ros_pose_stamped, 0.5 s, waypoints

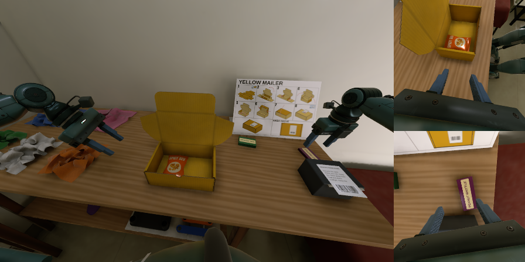R 574 -437 95, 11 2 -99, 15 -99 -1, 76. L 407 321 162, 14 -57 -81, -99 0 -17, 50. Base. Camera 116 10 459, 80 9 -59, 11 -99 0
right_pose: {position: {x: 0.5737, y: -0.4370, z: 0.0948}, orientation: {x: -0.996, y: -0.077, z: -0.055, w: 0.007}}
right_gripper: {position: 0.0756}
left_pose: {position: {x: 0.4074, y: 0.3207, z: 0.1618}, orientation: {x: 0.654, y: -0.691, z: 0.269, w: 0.152}}
left_gripper: {position: 0.0504}
base: {forward: 0.0000, left: 0.0000, turn_left: 0.000}

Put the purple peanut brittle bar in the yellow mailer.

right_pose: {position: {x: 0.5832, y: -0.4654, z: 0.0866}, orientation: {x: -0.995, y: -0.077, z: -0.057, w: 0.004}}
left_pose: {position: {x: 0.4074, y: 0.3208, z: 0.1619}, orientation: {x: 0.654, y: -0.691, z: 0.269, w: 0.153}}
